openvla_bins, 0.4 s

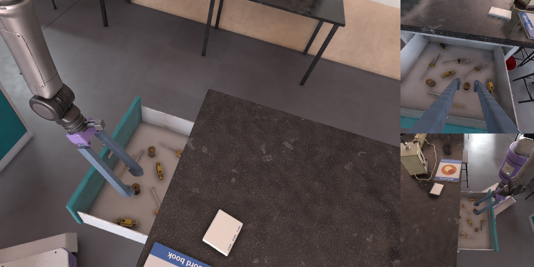R -259 179 995, 35 66 67, -25 75 -61, 58. Camera 1703, 13 -59 -80

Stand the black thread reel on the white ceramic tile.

131 147 149 128 128 128 78
